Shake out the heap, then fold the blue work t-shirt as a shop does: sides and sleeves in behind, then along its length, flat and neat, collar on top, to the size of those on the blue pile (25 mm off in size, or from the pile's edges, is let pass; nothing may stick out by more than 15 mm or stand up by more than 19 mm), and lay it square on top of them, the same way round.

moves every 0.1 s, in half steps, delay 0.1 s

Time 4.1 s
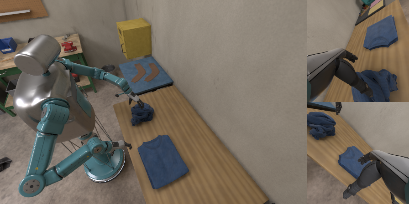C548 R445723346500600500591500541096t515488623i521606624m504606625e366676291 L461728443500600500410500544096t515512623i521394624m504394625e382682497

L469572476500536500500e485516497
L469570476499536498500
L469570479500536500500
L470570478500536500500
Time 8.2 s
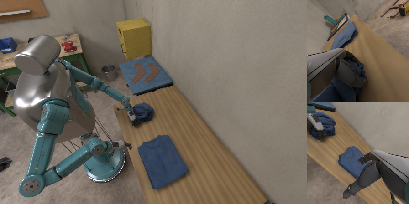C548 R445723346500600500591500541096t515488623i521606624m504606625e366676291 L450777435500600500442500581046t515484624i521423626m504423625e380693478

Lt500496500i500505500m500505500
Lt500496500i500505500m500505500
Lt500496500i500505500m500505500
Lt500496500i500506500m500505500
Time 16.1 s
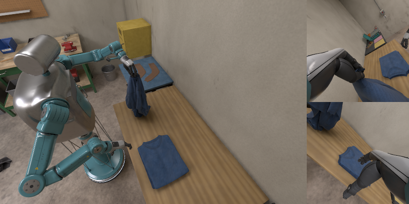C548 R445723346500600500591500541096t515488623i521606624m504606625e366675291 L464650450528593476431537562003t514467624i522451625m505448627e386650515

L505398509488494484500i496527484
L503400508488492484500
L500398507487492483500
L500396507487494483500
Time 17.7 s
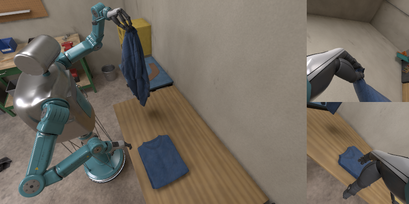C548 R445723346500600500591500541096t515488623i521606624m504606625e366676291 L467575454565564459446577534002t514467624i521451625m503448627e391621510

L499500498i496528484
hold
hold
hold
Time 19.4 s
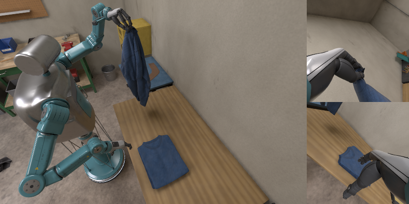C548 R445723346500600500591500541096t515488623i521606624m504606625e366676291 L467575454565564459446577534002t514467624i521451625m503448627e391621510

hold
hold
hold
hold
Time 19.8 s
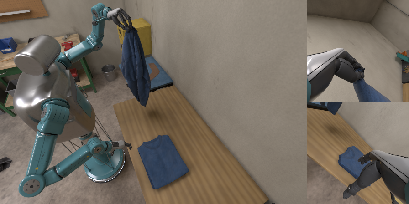C548 R445723346500600500591500541096t515488623i521606624m504606625e366676291 L467575454565564459446577534002t514467624i521451625m503448627e391621510

hold
R515474513514502505500 L500506500e495500506
R531446527529504511500 L499514498
R537434532535504513500 L500518500
R536438533534506514500 L501520502
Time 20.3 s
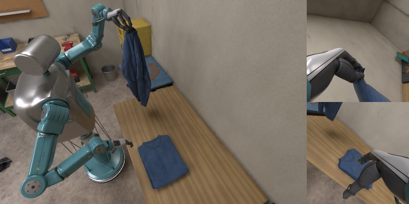C548 R449716350495599513592499539096t515488623i521606624m504606625e374675289 L467577454565564459446577534002t514467624i521451625m503448627e390623511

R534438534534506514500 L498518501
R532440536535506513500 L497518500
R530442535534506512500 L499518498
R528442536534506512500 L500520500
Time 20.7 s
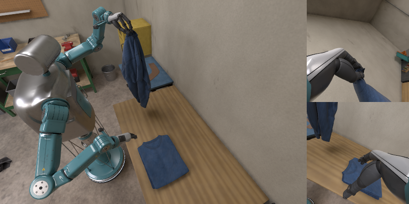C548 R456703358487592537594499535096t515488623i521606624m504606625e384675288 L466581454565564459446577534002t514467624i521451625m503448627e389626512

R526442538535504513500 L500520500
R525446539535504513500 L498518501
R522448539534506512500 L498518501
R521448540536508510500 L500520500
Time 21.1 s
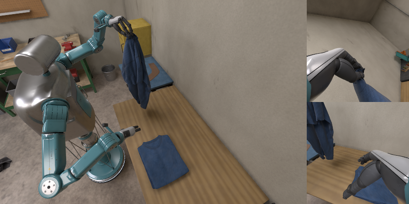C548 R460692366481580557595500532096t515488623i521606624m504606625e391675289 L466585454565564459446577534002t514467624i521451625m503448627e389628513

R517448542537506509500 L500520500
R516450543537506509500 L499520498
R514452545536508508500 L500520500
R513452546536508508500 L500520500
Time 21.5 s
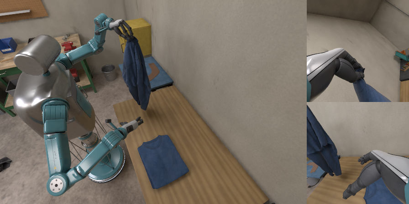C548 R465679377479558579596499527096t515488623i521606624m504606625e397679293 L466590454565564459446577534002t514467624i521451625m503448627e388633515

R511452547536506508500 L500520500
R512452549536506508500 L500520500
R509454551536506510500 L500522500
R506456551536508510500 L500522500
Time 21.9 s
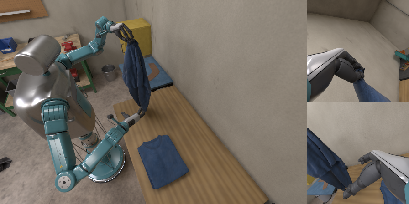C548 R467668388480535592598499522096t515488623i521606624m504606625e402684298 L467594454565564459446577534002t514467624i521451625m503448627e387636516

R505456552536508508500 L500522500
R503460550533506507500 L498522501
R502476532521504504500 L498512501
R499490511508502501500 L500504500
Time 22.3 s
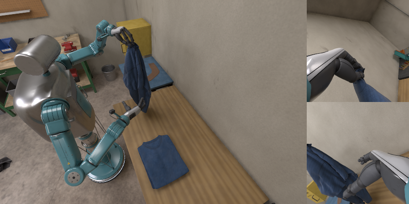C548 R468659398482513598598500518096t515488623i521606624m504606625e404689305 L466598454565564459446577534002t514467624i521451625m503448627e386639516

hold
hold
hold
hold
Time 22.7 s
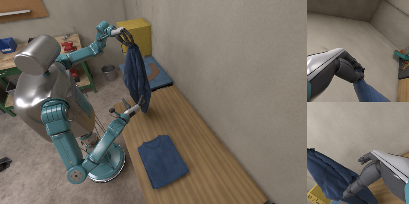C548 R468658399483509598599500517096t515488623i521606624m504606625e405691306 L466599454565564459446577534002t514467624i521451625m503448627e386639516

hold
hold
hold
hold
hold
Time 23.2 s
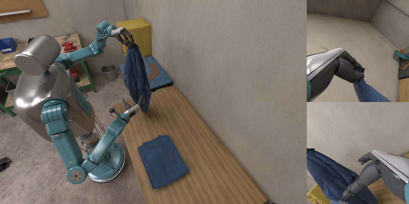C548 R468658399483509598599500517096t515488623i521606624m504606625e404691306 L467599454565564459446577534002t514467624i521451625m503448627e386639516

hold
hold
hold
R522482526503490500500t500504501i500496501m500496500
R545464551504482502500t500510501i500490501m500490500
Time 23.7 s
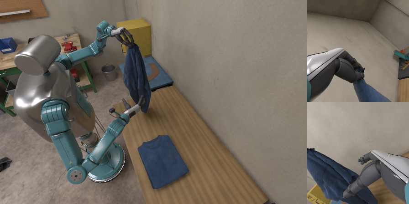C548 R469656401481508598598500519096t515489623i521604625m504605625e408690307 L466599454565564459446577534002t514467624i521451625m503448627e386639516

R555456561505478504500t500511501i500488501m500488500
R551458559505478504500t500512500i500488500m500488500
R542458558507478502500t500512500i500489500m500488500
R537460558506478501500t500512500i500489500m500488500
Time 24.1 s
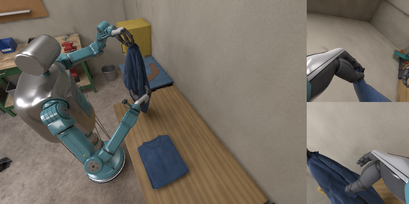C548 R479648412467504594594501533074t515502624i521590626m504592625e424687316 L467599454565564459446577534002t514467624i521451625m503448627e386639516

R534466557504478502500t500513500i500489500m500488500
R530470555504478502500t500512500i500489500m500488500
R525472552504480502500t500510500i500489500m500489500
R518474549503484500500t500507500i500494500m500495500
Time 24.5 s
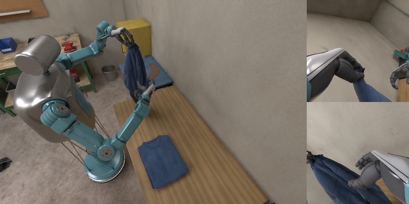C548 R485640425449500586586500551042t515518624i521575626m504575625e439682335 L467599454565564459446577534002t514467624i521451625m503448627e386639516

R514476547500486500500t500502500i500496500m500496500
R514476547500486500500t500499500m500499500
R513478546500486500500t500504499i500495499m500497499
R510482545500484500500t500502500i500499500m500499500
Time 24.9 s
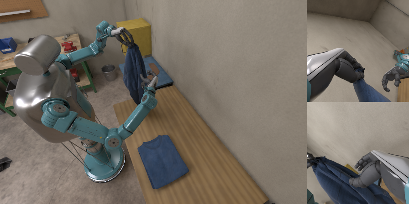C548 R488636433441500581581500559036t515520624i521571626m504572625e445677344 L467599454565564459446577534002t514467624i521451625m503448627e386639516

R504484545500484500500t500504500i500498500m500499500
R501488540500486500500t500500501i500502500
R500492526
Rt500499500
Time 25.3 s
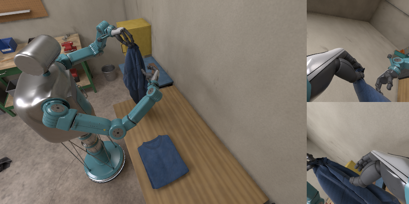C548 R488633442432500574574500568033t515523625i521570625m504571625e450670356 L467599454565564459446577534002t514467624i521451625m503448627e386639516

hold
hold
hold
hold
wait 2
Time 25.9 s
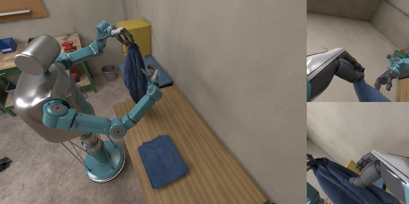C548 R488633442433500574574500567033t515523625i521571625m504571625e450670356 L467599454565564459446577534002t514467624i521451625m503448627e386639516

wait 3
R489500509t500503500i500497500m500497500
R479498516t500504499i500498500m500499500
R473498521500502500500t501512498i500494499m500497499
R473496521t500502500i500499500m500499500
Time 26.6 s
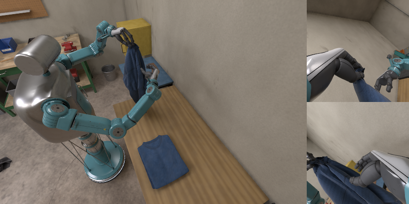C548 R486633444433500574574500567029t515525624i521569625m504569625e449671356 L467599454565564459446577534002t514467624i521451625m503448627e386639516

R473498521500502500500t500506498i500496499m500497499
R476498521t499495501i500502501m500500501
R476498521500502500500
R476498518
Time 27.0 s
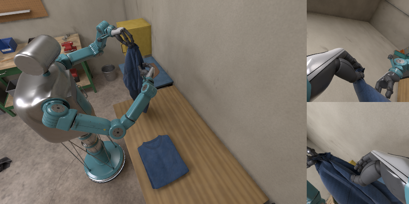C548 R480632449434500575575500566023t515529623i521567625m504567625e448674356 L467599454565564459446577534002t514467624i521451625m503448627e386639516

R484498512
hold
hold
hold
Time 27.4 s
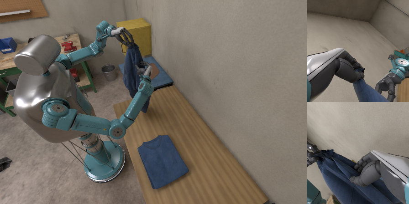C548 R477632451434500575575500566027t515526624i521568626m504568626e447674357 L466599454565564459446577534002t514467624i521451625m503448627e386639516

hold
hold
Rt500503500i500496500m500497500
Rt500505500i500494500m500494500
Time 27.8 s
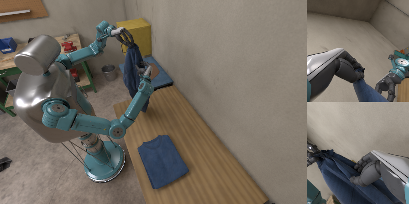C548 R477632451434500575575500566027t515526624i521568626m504568626e447674357 L466599454565564459446577534002t514467624i521451625m503448627e386639516

Rt500505500i500494500
Rt500505500i500494500m500494500
Rt500504500i500494500m500494500
Rt500504500i500494500m500494500
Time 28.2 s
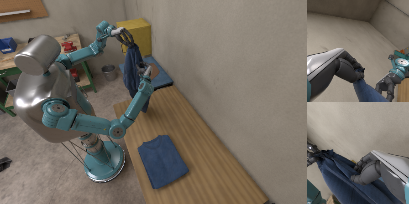C548 R477632451434500575575500566014t515532624i521560626m504561626e447674357 L467599454565564459446577534002t514467624i521451625m503448627e386639516

Rt500504500i500493500m500494500
Rt500504500i500493499m500494499
Rt500505500i500493499m500494499
Rt500505500i500494499m500494500
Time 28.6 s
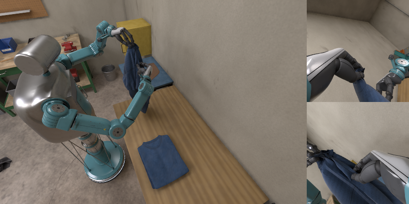C548 R477632451434500575575500566003t515536624i521553626m504554626e447674357 L467599454565564459446577534002t514467624i521451625m503448627e386639516

Rt500505500i500495499m500495500
Rt500507499m500495499
Rt501518494i498488496m500494497
Rt503532486i497479490m501489494
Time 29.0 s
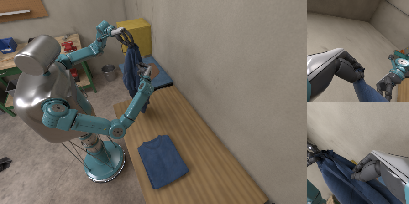C548 R477632451434500575575500566000t515537626i522551626m504550626e447674357 L467599454565564459446577534002t514467624i521451625m503448627e386639516

Rt506543476i496471484m502485491
hold
hold
Rt505541477
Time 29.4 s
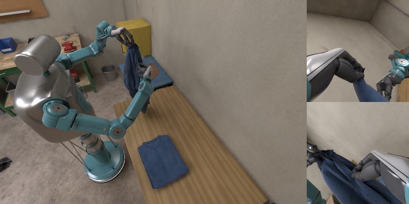C548 R477632451434500575575500566000t516539625i522549625m503546624e447674357 L467599454565564459446577534002t514467624i521451625m503448627e386639516

hold
Rm502488493
hold
hold
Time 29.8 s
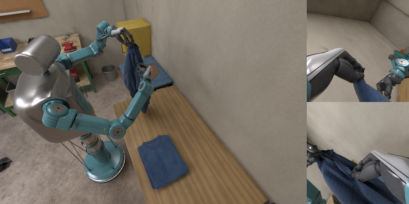C548 R477632451434500575575500566000t515539625i522549625m503546624e447674357 L466599454565564459446577534002t514467624i521451625m503448627e386639516

Rt505541477
hold
hold
hold
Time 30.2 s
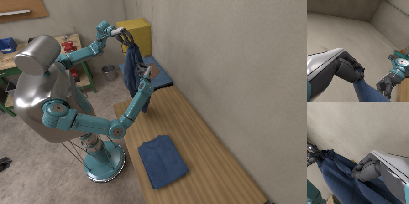C548 R477632451434500575575500566000t516540625i522549625m505547625e447674357 L467599454565564459446577534002t514467624i521451625m503448627e386639516

hold
hold
hold
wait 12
R502498496498502497500
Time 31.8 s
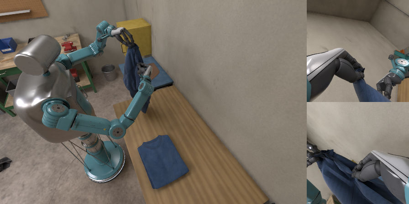C548 R477632451434500575575500566000t516540625i522549625m505547625e447674357 L467599454565564459446577534002t514467624i521451625m503448627e386639516

R510484480488504491500 L496502505502500499500
R518470461479504483500 L493504508
R520462454474506480500 L493504508
R518460458473508478500 L495502509
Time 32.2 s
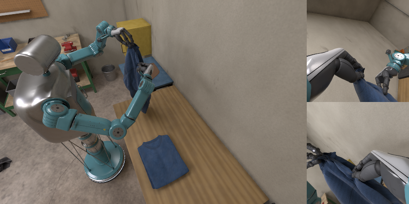C548 R480628446437513577577500564000t515540625i522549625m505547625e450669353 L466599455565564459446577535002t514467624i521451625m503448627e386640517

R512460466476508475500 L495502509
R508460474480508475500 L495504509
R503460480484510472500 L495504509
R501460484486512468500 L493504508499500498500
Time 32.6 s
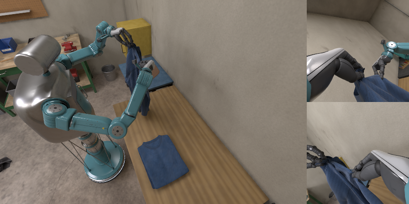C548 R483621439446536576581496559000t515540625i522549625m505547625e454657348 L465600457565564459446577535002t514467624i521451625m503448627e384641518

R499460486487514467500 L495504506
R495460486488512469500 L495502506499500498500
R493460488488512469500 L495502506
R493460490488512469500 L495504506500500497500
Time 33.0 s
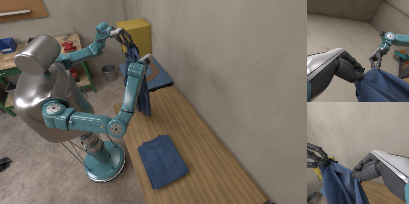C548 R483612436466555576584480551000t515540625i522549625m505546624e456647345 L464601459566563458447578534002t514467624i521451625m503448627e383642520

R492460493488512469500 L496506508
R492460496488514469500 L496506508499500498500
R492462499488514469500 L495504506498500497500
R489462499488514469500 L495504506
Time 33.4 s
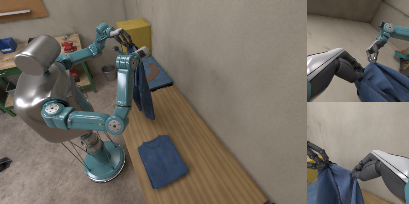C548 R482605435488567573582465545000t515540625i522549625m505546624e457639344 L463602460567561458448579533002t514467624i521451625m503448627e381644521

R486464501488514469500 L495504506499500498500
R484464505488514469500 L495506506499500498500
R483464508488514469500 L495506509498500497500
R482464509488516469500 L495506509
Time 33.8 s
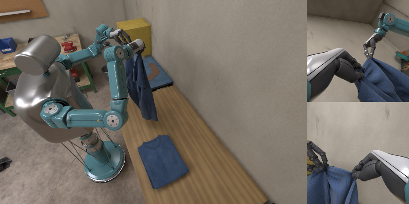C548 R480598436509573568578453541000t515540625i522549625m505546624e457633346 L462603461567560457449580533002t514467624i521451625m503448627e380646521

R480464510488516469500 L495506506499500498500
R479466511488514469500 L495506506499500496500
R478466514488514469500 L495506506
R479468516488514471500 L495508506499498498500
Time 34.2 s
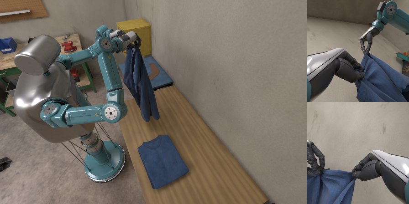C548 R477591438533574559570439538000t515540625i522549625m505546624e457625349 L461604462569558456451581532002t514467624i521451625m503448627e378648522

R487478510493510480500
hold
R500498497
hold
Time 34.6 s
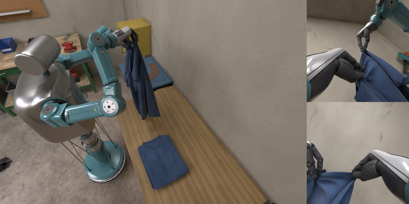C548 R475588439544572554565433536000t515540625i522548625m505546624e456619353 L460605463569558457452582531002t514467624i521451625m503448627e377649523

hold
hold
hold
hold
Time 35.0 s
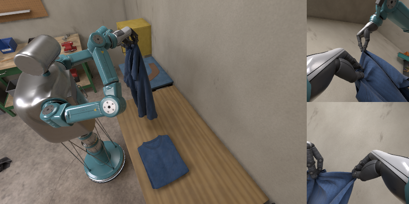C548 R475588439544572554565433537000t515540625i522548625m505546624e456619353 L460605463569558457452582531002t514467624i521451625m503448627e377649523

hold
hold
hold
hold
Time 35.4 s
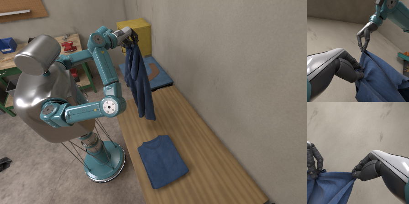C548 R475588439544572554565433536000t515540625i522548625m505546624e456619353 L460605463569558457452582531002t514467624i521451625m503448627e377649523

hold
hold
hold
hold
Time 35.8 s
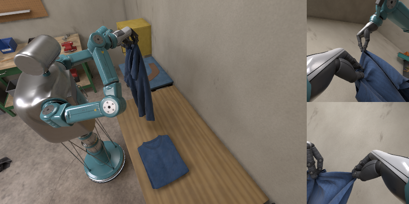C548 R475588439544572554565433536000t515540625i522548625m505546624e456619353 L460605463569558457452582531002t514467624i521451625m503448627e377649523

hold
hold
hold
hold
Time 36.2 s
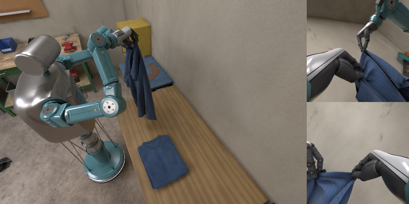C548 R475588439544572554565433536000t515540625i522548625m505546624e456619353 L460605463569558457451582531002t514467624i521451625m503448627e377649523

hold
hold
hold
hold
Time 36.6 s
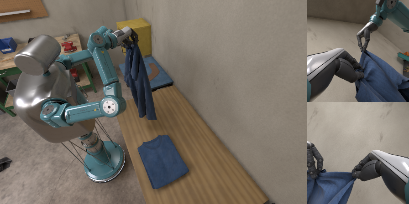C548 R475588439544572554565433536000t515540625i522548625m505546624e456619353 L460605463569558457451582531002t514467624i521451625m503448627e377649523

hold
hold
hold
hold
hold
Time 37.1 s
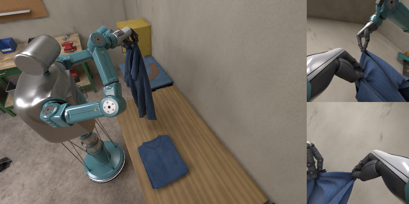C548 R475588439544572554565433536000t515540625i522548625m505546624e456619353 L460605463569558457451582531002t514466624i521451625m503448627e377649523

hold
hold
hold
hold
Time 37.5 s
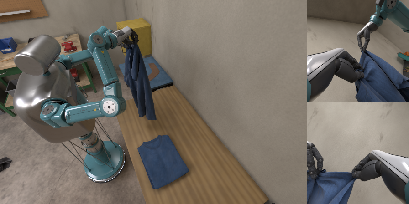C548 R475588439544572554565433536000t515540625i522548625m505546624e456619353 L460605463569558457451582531002t514466624i521451625m503448627e377649523

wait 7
Li496527484
Lt505469487i498517491m502509494
Lt502494497i500493500m501489499
Lt501514500i500476501m501474501
Lt501520501i500474500m501480499
L500500500t501522501i500476499m501483498
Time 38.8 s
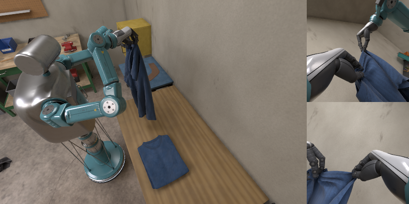C548 R475587439544572554565433536000t515540625i522548625m505546624e456619353 L460605463569558457451582531022t515470624i521437626m504431627e377649523

Lt500510500i500490499m500494498
Lt500502500
Li500501500m500501500
hold
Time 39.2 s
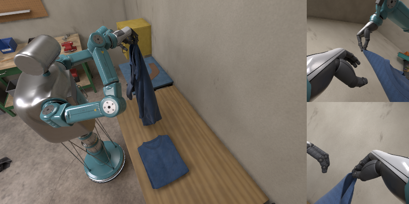C548 R475587439544572554565433536000t515540625i522548625m505546624e456619353 L461605463569558457451582531049t515485624i521421625m504421625e377649523

hold
hold
hold
hold
